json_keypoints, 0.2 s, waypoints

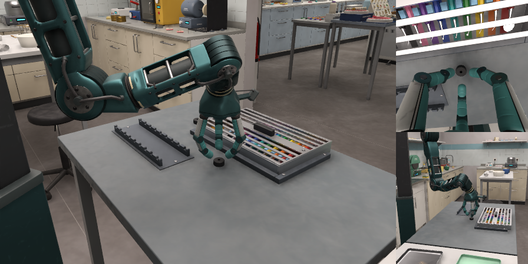R 297 -254 42, 0 0 -100, -93 -38 0, 34, tips 0 -26 152, 22 13 153, -22 13 152. Base. Camera -346 -496 402, 83 38 -42, 41 -91 -2
{"arm": {"points": [296.3, -254.3, 162.2, 321.9, -244.1, 42.3, 271.9, -264.5, 42.1], "thumb": [0.0, -25.6, 152.4], "index": [21.9, 12.6, 152.6], "middle": [-21.8, 12.6, 152.4]}, "base": [0.0, 0.0, 0.000]}

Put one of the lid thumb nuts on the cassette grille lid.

{"arm": {"points": [296.3, -254.3, 160.2, 322.2, -244.0, 40.3, 271.6, -264.5, 40.1], "thumb": [0.0, -25.6, 152.0], "index": [21.9, 12.5, 152.6], "middle": [-22.4, 12.2, 152.5]}, "base": [-0.1, 0.0, 0.000]}
